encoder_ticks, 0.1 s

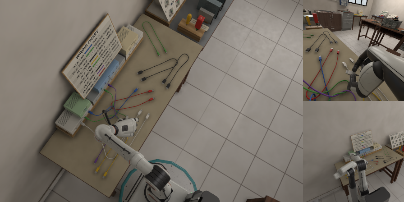R joints 10 2 117 -73 96 130, 450 -261 80, 24 -37 -90, -81 -58 3, 2, tips 24 49 155, 26 80 157, 9 64 89, -15 61 79, -31 59 72. Torso joints 375. Base. Camera 135 172 1973, 13 -31 -94, -85 -52 6
2159,2075,3374,1215,3136,3529,2,24,49,155,26,80,157,9,64,89,-15,61,79,-31,59,72,375,0,0,2048

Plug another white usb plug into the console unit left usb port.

2166,2065,3387,1208,3038,3507,0,26,64,147,28,65,149,9,63,90,-15,61,79,-31,59,72,375,0,0,2048
